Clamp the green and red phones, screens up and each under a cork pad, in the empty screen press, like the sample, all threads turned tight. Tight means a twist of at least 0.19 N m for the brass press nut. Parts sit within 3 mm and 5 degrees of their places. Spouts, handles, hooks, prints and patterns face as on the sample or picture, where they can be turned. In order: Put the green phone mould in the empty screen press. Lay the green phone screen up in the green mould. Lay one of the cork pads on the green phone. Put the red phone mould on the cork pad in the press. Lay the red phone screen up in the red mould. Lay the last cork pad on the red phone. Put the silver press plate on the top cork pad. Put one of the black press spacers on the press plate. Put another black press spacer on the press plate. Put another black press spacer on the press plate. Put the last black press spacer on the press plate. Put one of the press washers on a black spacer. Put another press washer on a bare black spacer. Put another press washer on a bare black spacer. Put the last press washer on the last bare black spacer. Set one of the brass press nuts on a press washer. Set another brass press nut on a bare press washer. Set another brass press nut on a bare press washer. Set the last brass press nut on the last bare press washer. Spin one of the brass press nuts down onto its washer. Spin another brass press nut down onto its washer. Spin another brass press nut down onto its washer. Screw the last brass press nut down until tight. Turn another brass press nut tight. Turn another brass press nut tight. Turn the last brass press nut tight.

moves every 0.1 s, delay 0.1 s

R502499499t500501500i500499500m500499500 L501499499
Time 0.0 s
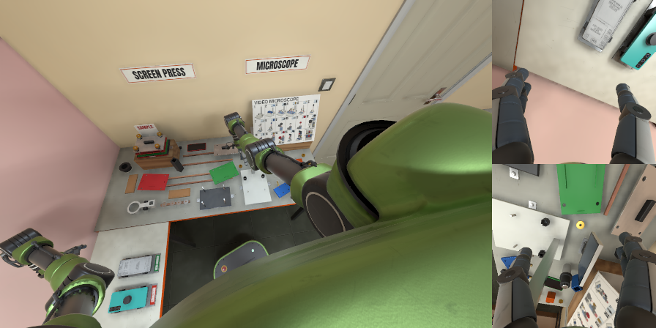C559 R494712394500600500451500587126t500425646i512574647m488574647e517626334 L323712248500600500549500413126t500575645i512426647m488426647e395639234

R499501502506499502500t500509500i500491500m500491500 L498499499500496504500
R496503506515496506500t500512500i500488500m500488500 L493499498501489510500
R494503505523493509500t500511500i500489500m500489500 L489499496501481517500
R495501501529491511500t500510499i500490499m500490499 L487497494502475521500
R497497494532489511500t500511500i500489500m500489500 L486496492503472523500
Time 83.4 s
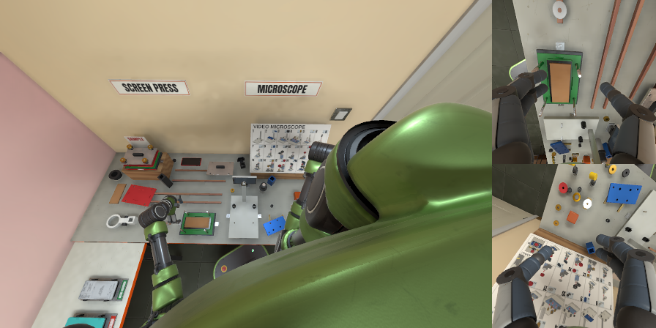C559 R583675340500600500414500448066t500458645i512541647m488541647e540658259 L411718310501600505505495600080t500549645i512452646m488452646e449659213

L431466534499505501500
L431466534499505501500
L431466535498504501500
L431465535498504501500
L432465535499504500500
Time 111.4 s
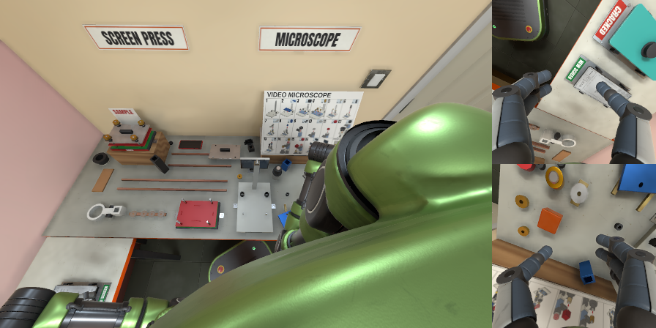C559 R584675340500600500414500448066t500458645i512541647m488541647e541658259 L367675219500600500411500454067t500543645i512459647m488458646e458658213

B529550500
B525543500
B520534500
B514523500
B507511500
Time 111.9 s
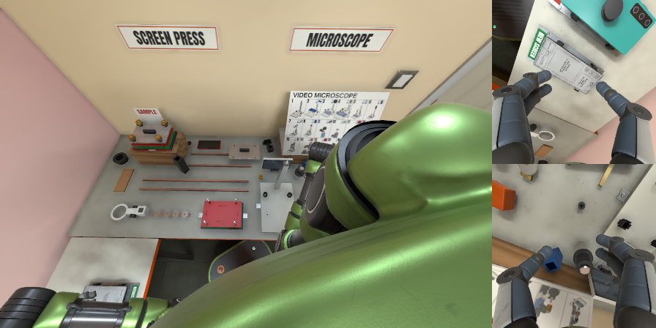C559 R585675340500600500414500448066t500458645i512541647m488541647e543658260 L367676219501600500411501454067t500543645i512459647m488458646e460658214

hold
hold
hold
hold
hold
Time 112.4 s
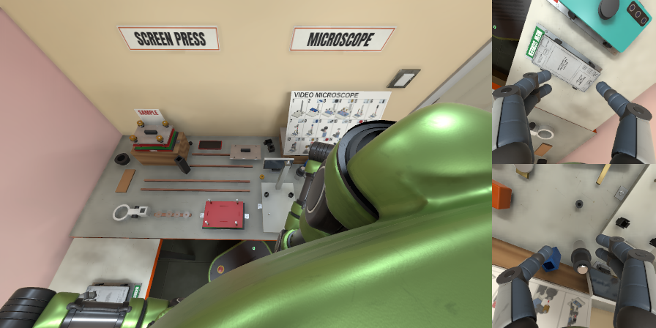C559 R583675340499600500414500448066t500458645i512541647m488541647e539658260 L366675219500600500411500454067t500543645i512459647m488458646e457658214

hold
hold
hold
hold
R499484500t500498500i500503500m500503500
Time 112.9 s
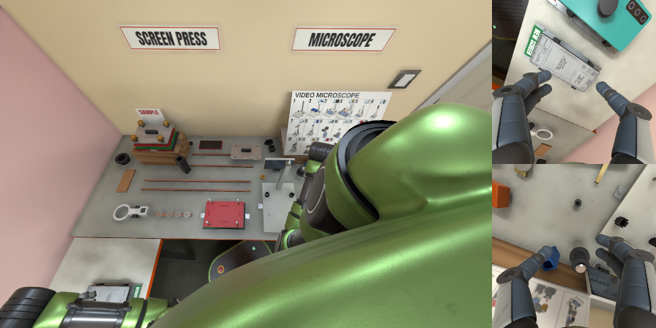C559 R583675340500600500414500448066t500458645i512541647m488541647e541658260 L366675219500600500411500454067t500543645i512459647m488458646e457658214

R496467502501500500500
R487449509504500498500t500498500
R476440516506500497500
R462443526510500497500
R450451534512500498500
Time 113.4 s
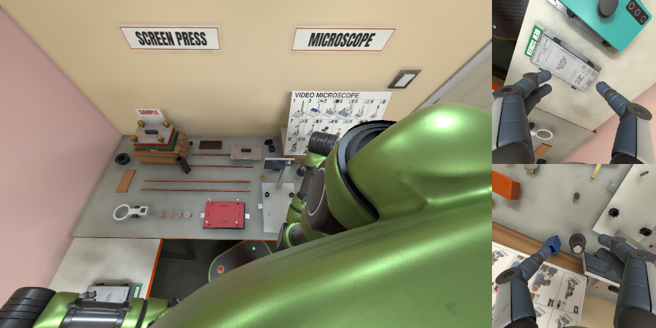C559 R578658345503600506414505449070t500456645i512543647m488543647e544659269 L366675219500600500411500454067t500543645i512459647m488458646e458658214

R441465540512500500500
R435477544511500501500
R432488546508500503500
R431496548506499504500
R431503548503499505500
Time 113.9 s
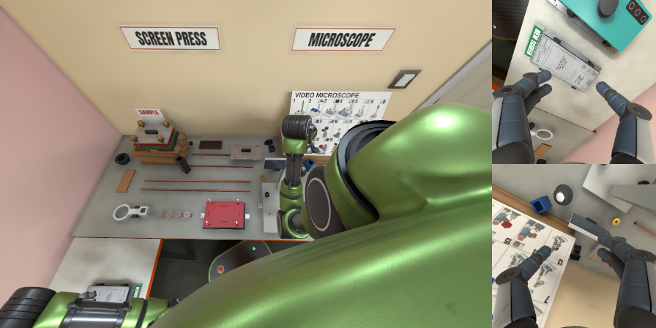C559 R553649362502598519414511450070t500456645i512543647m488543647e543658283 L366675219500600500411500454067t500543645i512459647m488458646e458658213

R432507549502499505500
R431511548501499504500
R431513546499497503500
R429514544496492501500
R428515542493487500500
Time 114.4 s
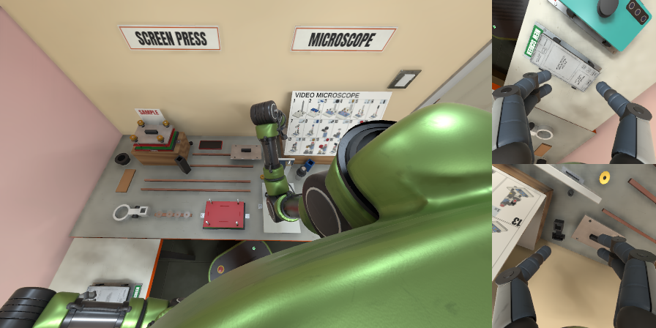C559 R526653381498598519415508447070t500456645i512543647m488543647e534654298 L366675219500600500411500454067t500543645i512459647m488458646e458658213

R426516539490482498500
R425517537488478497500
R424518533488475496500
R422519529490473496500
R421520525494471498500
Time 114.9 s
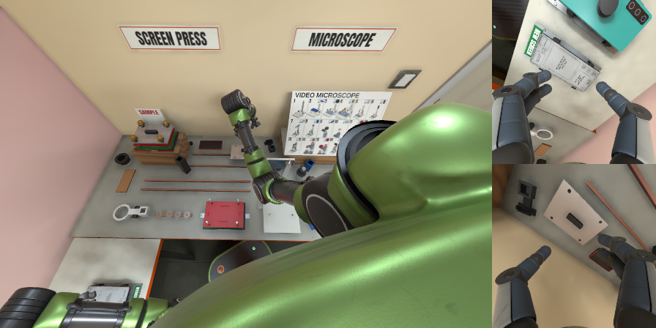C559 R497660395499600503434502425070t500456645i512543647m488543647e521644313 L367675219500600500411500454067t500543645i512459647m488458646e458658213

R421521521497470499500
R422525518499470500500
R423529517500470501500
R427538516500472501500
R433545515501473501500
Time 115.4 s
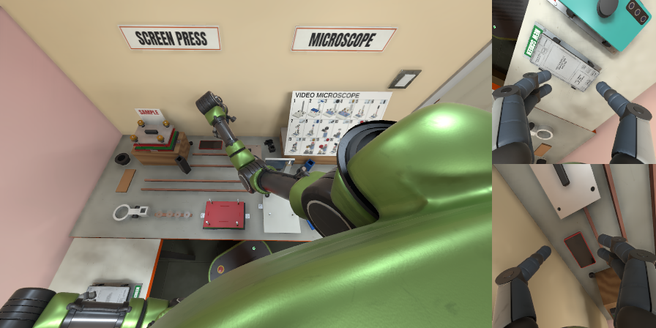C559 R469668402501600499464500407070t500456645i512543647m488543647e511638318 L367675219500600500411500454067t500543645i512459647m488458646e458658213

R444555512501476501500
R456560509501479501500
R471558506501484502500
R484550503501488502500
R494534502
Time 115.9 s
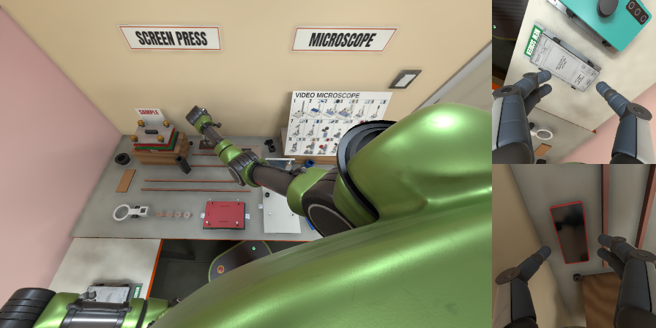C559 R449691407501600500493500400070t500456645i512543647m488543647e502629322 L367675219500600500411500454067t500543645i512459647m488458646e458658213

hold
hold
hold
R502500499500500500500
hold
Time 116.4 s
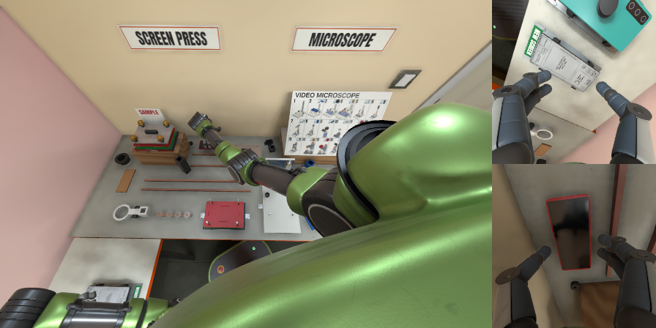C559 R448696407500600500497500400070t500456645i512543647m488543647e501629322 L367675219500600500411500454067t500543645i512459647m488458646e458658213

hold
R501501500
R500502501500499500500
R500504501
R500504501500498500500
R500505501
R500504501
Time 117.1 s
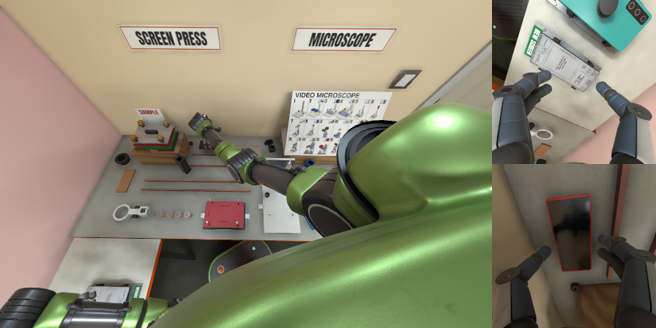C559 R448697408500600500498500400070t500456645i512543647m488543647e501628323 L367675219500600500411500454067t500543645i512459647m488458646e458658213

R500505501500499500500
R501506500
R501506499
R502507499
R501506499
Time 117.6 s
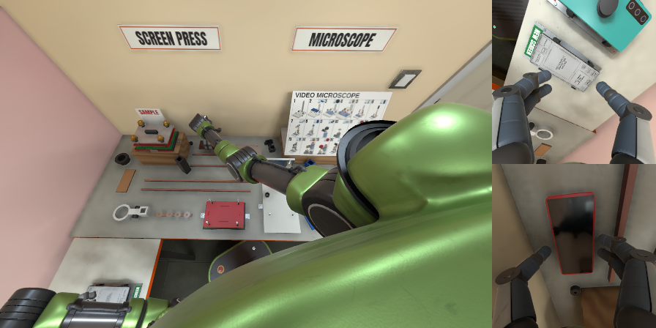C559 R448700408500600500499500400070t500456645i512543647m488543647e500626324 L367675219500600500411500454067t500543645i512459647m488458646e458658213

R501506499
R501504499
R501502499
hold
hold
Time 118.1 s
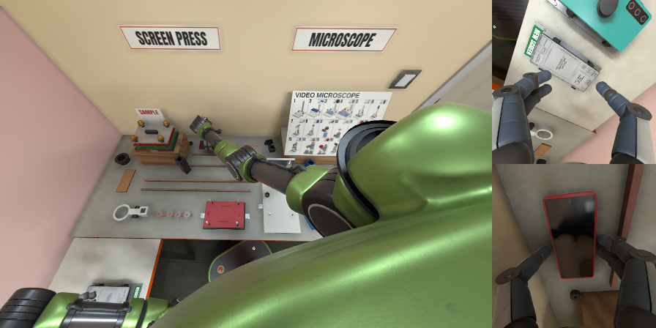C559 R448702408500600500499500400070t500456645i512543647m488543647e500626324 L367675219500600500411500454067t500543645i512459647m488458646e458658213

Rt500504500i500496500m500496500
Rt500505500i500495500m500495500
Rt500505500i500495500m500495500
Rt500505500i500495500m500495500
Rt500501500i500499500m500499500
Rt500505500i500497500m500497500
Rt500506499i500496499m500496499
hold
Rt500506499i500495499m500495499
Ri500495500
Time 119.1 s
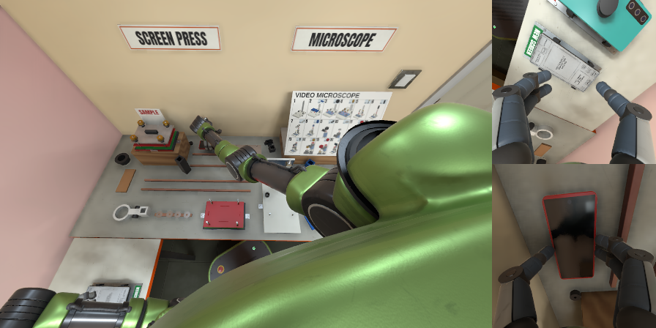C559 R448702408500600500499500400060t500462645i512539647m488539647e500626324 L367675219500600500411500454067t500543645i512459647m488458646e458658213

Rm500495500
hold
hold
hold
R501498500
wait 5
Ri500495500m500495500
Rt500506500
R501499499
Ri500495499m500495499
hold
Rt500505499i500495499m500495499
Rt500506499i500495499m500495499
Rt500506499i500494499m500494499
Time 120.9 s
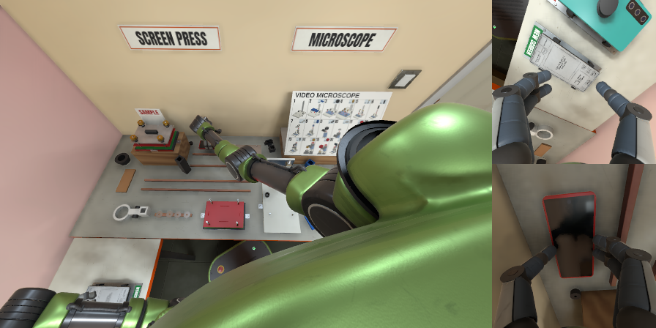C559 R448701408500600500499500400053t500465645i512535646m488535646e500626325 L367675219500600500411500454067t500543645i512459647m488458646e458658213

Rt500506500i500494500m500494500
Rt500507499i500494500m500494500
R502500499t500508499i500494500m500494500
hold
Rt500509498i500493499m500493499
Rt500510498i500492499m500492499
Rt500511498
hold
R501499499
hold
R501498499
R502496499
R502495499
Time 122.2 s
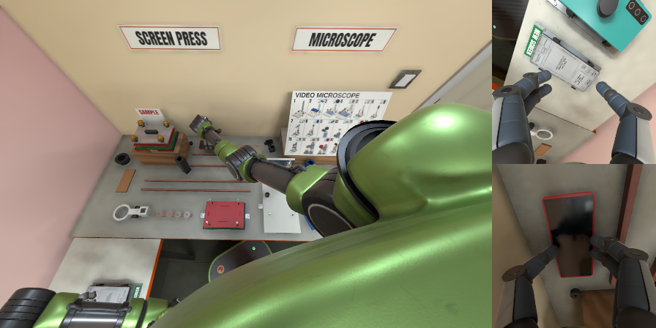C559 R448701408500600500499500400047t500468645i512532647m488532646e500626324 L367675219500600500411500454067t500543645i512459647m488458646e458658213

R501492499
R501491499
R501492499
hold
R501496499
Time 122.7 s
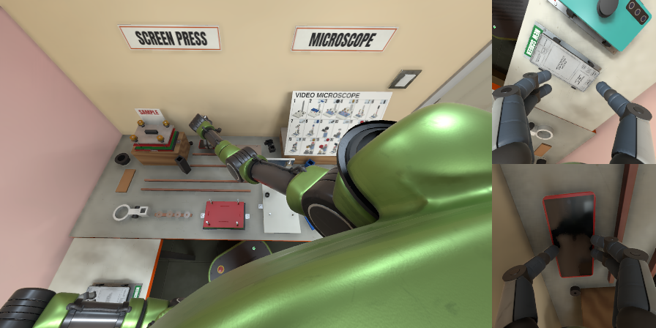C559 R448699408500600500499500400047t500468645i512533647m488533647e501627324 L367675218500600500411500454067t500543645i512459647m488458646e458658213

hold
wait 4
R501498500
R501497500
hold
hold
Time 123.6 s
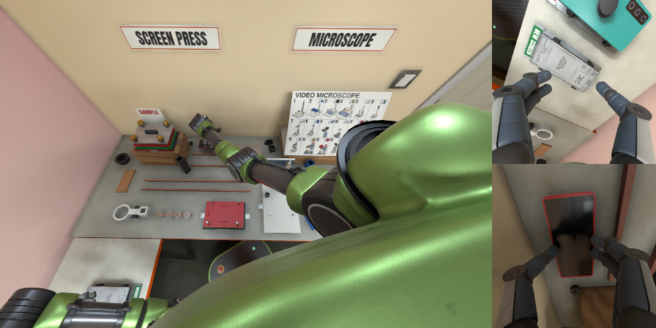C559 R448698408500600500499500400047t500468645i512533647m488533647e501627324 L367675218500600500411500454067t500543645i512459647m488458646e458658213

hold
hold
R501487492500499500500
R501475482500498500500
R501468463500495500500
R501469445500493500500
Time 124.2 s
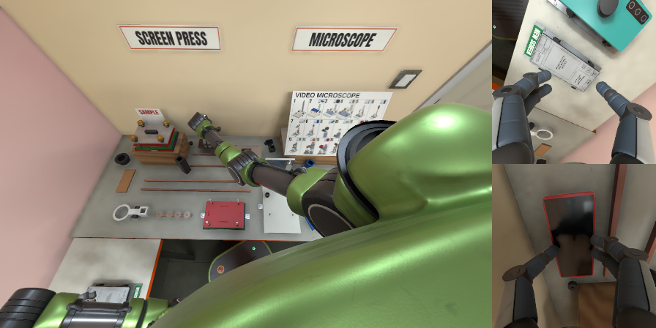C559 R448694405500600500500500400047t500468645i512533647m488533647e502629321 L367675218500600500411500454067t500543645i512459647m488458646e458658213

R501476432500492500500
R501482429500492500500
R501487437500493500500
R501491450499495500500
R501495468
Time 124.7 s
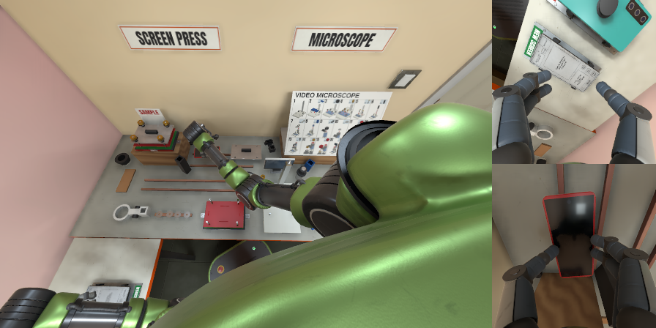C559 R448686380500600501510501401047t500468645i512533647m488533647e510646302 L367675219500600500411500454067t500543645i512459647m488458646e458658213

hold
hold
hold
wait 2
R501496499 L501496499
R501491499e500492500 L501491499e499492500
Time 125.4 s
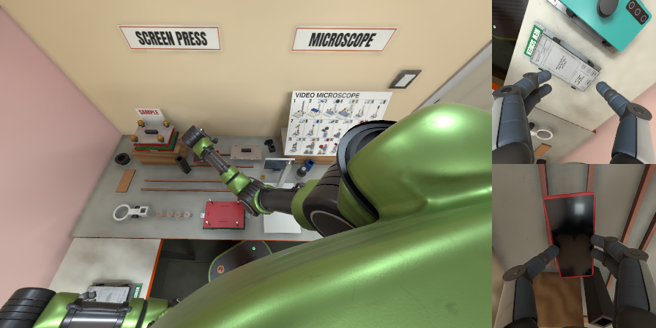C559 R448686376500600500511500401047t500468645i512533647m488533647e511647300 L367675219500600500411500454067t500543645i512459647m488458646e458658213

R501484499e500485500 L501485499e499485500
R501476499e500477500 L501478499e500477500
R501470499e500473501 L501472499e499474500
R501464499e499471501 L501465499e496472500
R501465500e499470501 L501465500e496472500
